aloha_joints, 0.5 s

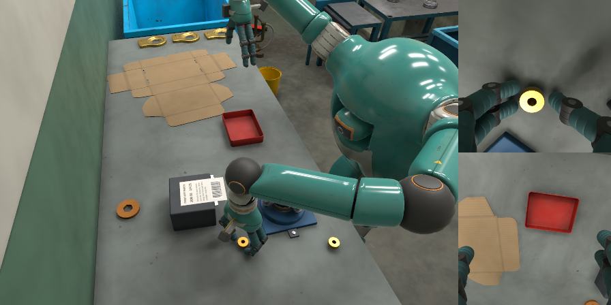R joints 150 87 -85 107 126 -109 -33, 400 -258 272, 0 0 -100, 0 100 0, 126, tips 0 -75 146, 12 74 147, -12 74 147. L joints 119 59 -90 82 -78 82 -11, 591 182 18, 1 1 -100, 51 -86 0, 31, tips 0 23 145, 12 -23 146, -12 -25 146. Torso joints 386. Base. Camera 772 549 715, -27 -66 -70, -92 40 -1
[2.076, 1.026, -1.562, 1.436, -1.357, 1.428, -0.200, 0.24, 0.000, 0.023, 0.145, 0.012, -0.023, 0.146, -0.012, -0.025, 0.146, 2.624, 1.526, -1.479, 1.875, 2.195, -1.906, -0.574, 1.00, 0.000, -0.075, 0.146, 0.012, 0.074, 0.147, -0.012, 0.074, 0.147, 0.386, 0.000, 0.000, 0.000]

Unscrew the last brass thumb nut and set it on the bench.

[2.112, 1.035, -1.543, 1.430, -1.336, 1.476, -0.217, 0.27, 0.000, 0.026, 0.145, 0.012, -0.025, 0.146, -0.012, -0.025, 0.147, 2.624, 1.527, -1.479, 1.875, 2.195, -1.906, -0.574, 1.00, 0.000, -0.075, 0.146, 0.012, 0.074, 0.147, -0.012, 0.074, 0.147, 0.386, 0.000, 0.000, 0.000]
